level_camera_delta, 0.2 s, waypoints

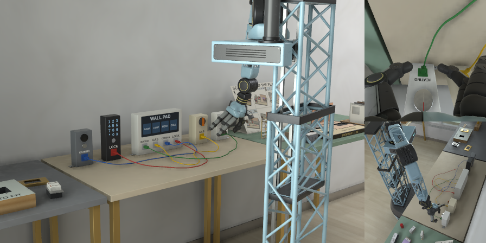R 260 577 2648, -29 93 24, -72 -5 -69, 59, tips 0 -42 167, 30 124 158, 0 40 169, -30 124 157. Base. Camera 638, 0 20 98, 100 -1 0

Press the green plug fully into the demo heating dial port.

R519467474500500500499t500501499i500501499m500500500r500500500
